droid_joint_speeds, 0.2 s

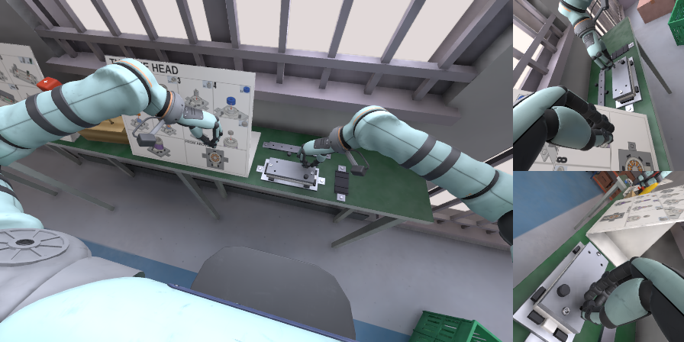R joints 59 44 -55 103 97 -70 -5, 460 -44 840, 3 -1 -100, 9 100 -1, 7, tips 13 29 105, 21 47 106, 6 50 105. L joints 36 80 -24 131 108 -69 13, 401 214 944, 0 0 -100, -50 86 0, 0, tips 13 -35 105, 20 -42 105, 6 -43 106. Torso joints 218. Base. Head 14 52. Camera 144 19 1323, 47 15 -87, 24 -97 -4

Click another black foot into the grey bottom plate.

[-0.05, -0.02, -0.01, -0.02, -0.06, 0.04, -0.04, 1.00, 0.000, 0.000, 0.000, 0.000, 0.000, 0.000, 0.000, 0.000, 0.000, 0.00, 0.00, 0.00, 0.00, 0.00, 0.00, 0.00, 1.00, 0.000, 0.000, 0.000, 0.000, 0.000, 0.000, 0.000, 0.000, 0.000, 0.000, 0.000, 0.000, 0.00, 0.00, 0.00]
